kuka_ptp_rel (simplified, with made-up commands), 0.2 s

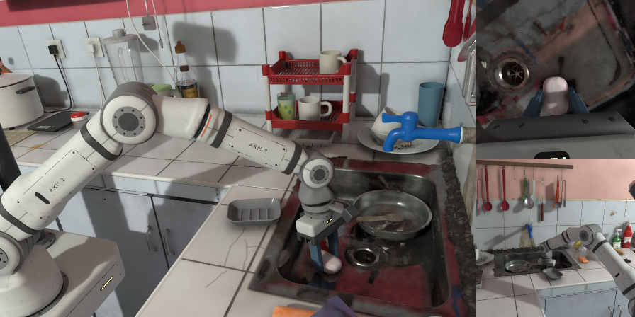R joints -26 49 74 -9 53 59, 681 273 20, 14 -7 -99, -46 -89 0, 46. Torso joints 306. Camera 791 -393 622, -37 82 -45, 93 36 -10

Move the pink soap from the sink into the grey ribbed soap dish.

PTP_REL {A1 -0.08, A2 -0.43, A3 0.03, A4 0.04, A5 0.40, A6 0.01}
GRIP(36.5)
